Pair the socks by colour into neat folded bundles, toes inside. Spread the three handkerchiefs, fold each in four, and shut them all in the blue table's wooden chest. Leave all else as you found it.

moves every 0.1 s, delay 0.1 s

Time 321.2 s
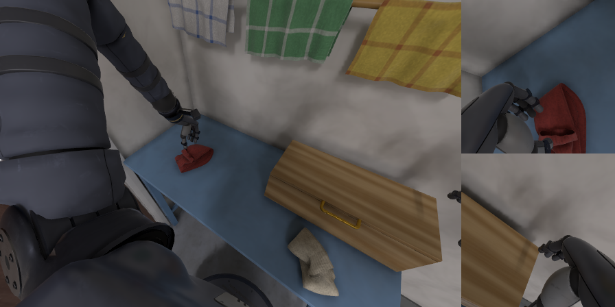C547 R621584290500600500557500582096t515488623i521606624m504606625r487607622l472604602e634560197 L462619380489597478458476413052t515487624i521419625m504419626r488419622l473417609e443497333 E535548

L510501507507507496500
L511502508508508496500l500499500
L510504507508508495500
L509505505507507495500l500498500
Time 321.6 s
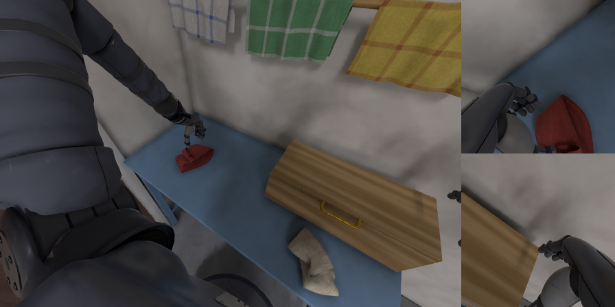C547 R621584290500600500557500582096t515488623i521606624m504606625r487607622l472604602e634560197 L467620383494599490447488416062t515492624i521415625m504415625r488414622l473415609e432502333 E535548

L507505504506507496500
L505506503506507496500l500498500
L503507502505507496500
L501511501505508496500
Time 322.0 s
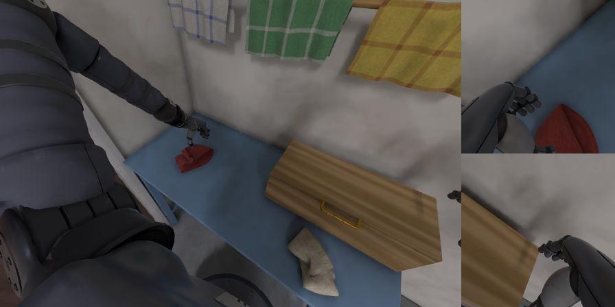C547 R621584290500600500557500582096t515488623i521606624m504606625r487607622l472604602e634560197 L470623385499600499438499422062t515492624i521415625m504415625r488414622l472412609e421511333 E535548

L500515499505508495500
L499514498504506496500
L497510496502503498500
L494505493
